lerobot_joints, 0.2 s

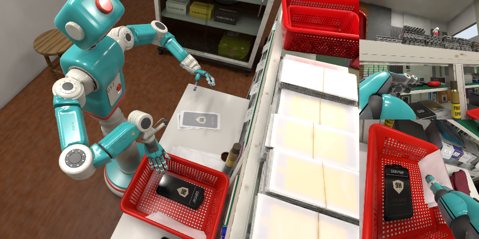R joints 79 56 -82 128 52 -95 122, 334 -148 170, -1 27 -96, 65 -73 -21, 20, tips 37 68 49, 17 96 63, 2 101 67, -11 96 65, -26 80 58. L joints 31 69 -49 97 28 31 86, 389 166 219, 30 -90 -31, -81 -7 -58, 63, tips 10 8 81, 14 -69 82, 3 -70 83, -8 -70 80, -19 -69 68. Torso joints 285. Camera 531 -450 876, -21 54 -82, 93 36 0
{"right_j1.pos": 79.3, "right_j2.pos": 56.1, "right_j3.pos": -82.4, "right_j4.pos": 127.8, "right_j5.pos": 51.8, "right_j6.pos": -95.2, "right_j7.pos": 122.3, "right_grip.pos": 32, "right_thumb_x.pos": 37.0, "right_thumb_y.pos": 68.4, "right_thumb_z.pos": 49.2, "right_index_x.pos": 17.4, "right_index_y.pos": 95.8, "right_index_z.pos": 62.8, "right_middle_x.pos": 2.5, "right_middle_y.pos": 101.0, "right_middle_z.pos": 67.4, "right_ring_x.pos": -11.3, "right_ring_y.pos": 95.5, "right_ring_z.pos": 64.7, "right_little_x.pos": -26.0, "right_little_y.pos": 79.9, "right_little_z.pos": 57.9, "left_j1.pos": 31.5, "left_j2.pos": 68.8, "left_j3.pos": -49.0, "left_j4.pos": 97.2, "left_j5.pos": 28.3, "left_j6.pos": 30.8, "left_j7.pos": 85.7, "left_grip.pos": 100, "left_thumb_x.pos": 9.9, "left_thumb_y.pos": 7.6, "left_thumb_z.pos": 81.3, "left_index_x.pos": 13.9, "left_index_y.pos": -69.5, "left_index_z.pos": 82.1, "left_middle_x.pos": 2.6, "left_middle_y.pos": -69.8, "left_middle_z.pos": 82.7, "left_ring_x.pos": -8.2, "left_ring_y.pos": -70.2, "left_ring_z.pos": 80.2, "left_little_x.pos": -18.5, "left_little_y.pos": -68.7, "left_little_z.pos": 67.6, "t1.pos": 284.8}

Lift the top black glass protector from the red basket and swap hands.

{"right_j1.pos": 74.7, "right_j2.pos": 54.6, "right_j3.pos": -84.9, "right_j4.pos": 123.7, "right_j5.pos": 46.0, "right_j6.pos": -90.7, "right_j7.pos": 122.4, "right_grip.pos": 32, "right_thumb_x.pos": 37.1, "right_thumb_y.pos": 68.8, "right_thumb_z.pos": 49.4, "right_index_x.pos": 17.4, "right_index_y.pos": 95.6, "right_index_z.pos": 63.3, "right_middle_x.pos": 2.5, "right_middle_y.pos": 100.5, "right_middle_z.pos": 67.8, "right_ring_x.pos": -12.1, "right_ring_y.pos": 95.0, "right_ring_z.pos": 65.1, "right_little_x.pos": -26.3, "right_little_y.pos": 81.0, "right_little_z.pos": 56.0, "left_j1.pos": 31.5, "left_j2.pos": 68.8, "left_j3.pos": -49.0, "left_j4.pos": 97.2, "left_j5.pos": 28.3, "left_j6.pos": 30.8, "left_j7.pos": 85.7, "left_grip.pos": 100, "left_thumb_x.pos": 9.9, "left_thumb_y.pos": 7.6, "left_thumb_z.pos": 81.4, "left_index_x.pos": 13.9, "left_index_y.pos": -69.4, "left_index_z.pos": 82.1, "left_middle_x.pos": 2.6, "left_middle_y.pos": -69.7, "left_middle_z.pos": 82.7, "left_ring_x.pos": -8.3, "left_ring_y.pos": -70.2, "left_ring_z.pos": 80.2, "left_little_x.pos": -18.6, "left_little_y.pos": -68.7, "left_little_z.pos": 67.6, "t1.pos": 284.8}
